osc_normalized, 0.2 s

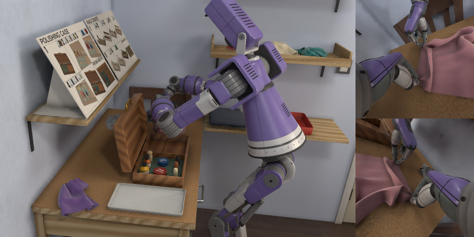R 616 -164 20, 3 9 -100, 40 91 9, 0, tips 15 41 123, 16 55 124, 7 45 62, -10 43 56. L 552 -16 20, 4 -3 -100, -82 56 -5, 0, tips 15 -41 123, 19 -54 124, 6 -45 63, -10 -43 56. Base. Camera -390 1459 826, 44 -81 -39, -87 -50 5

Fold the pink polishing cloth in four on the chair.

[0.022, 0.007, 0.007, 0.027, -0.016, -0.040, 1.00, 0.000, 0.000, 0.000, 0.000, 0.000, 0.000, 0.000, 0.000, 0.000, 0.000, 0.000, 0.000, 0.017, 0.008, 0.010, -0.017, -0.027, 0.028, 1.00, 0.000, 0.000, 0.000, 0.000, 0.000, 0.000, 0.000, 0.000, 0.000, 0.000, 0.000, 0.000, 0.000, 0.000, 0.000]
